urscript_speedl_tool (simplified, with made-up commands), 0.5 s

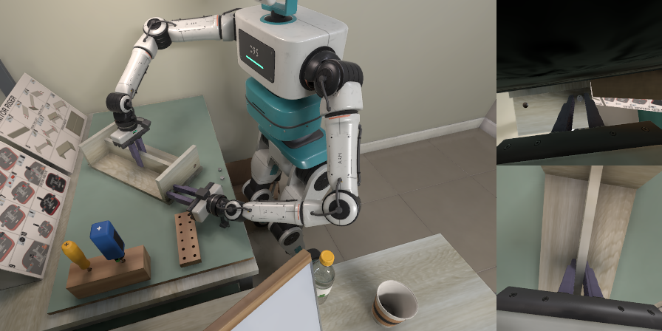R -437 724 795, 0 100 0, -49 -1 -87, 16. L -281 716 631, -86 17 48, -48 0 -88, 24. Base. Camera 1534, -3 69 72, 100 4 0

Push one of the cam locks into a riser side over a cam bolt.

right: speedl(in_tool([0.000, 0.000, 0.000, 0.00, 0.00, 0.00]), a=5)
right: rq_move(255)
left: speedl(in_tool([0.019, -0.027, -0.020, 0.12, 0.00, 0.02]), a=5)
left: rq_move(206)
set_base([0.000, 0.000, 0.000])
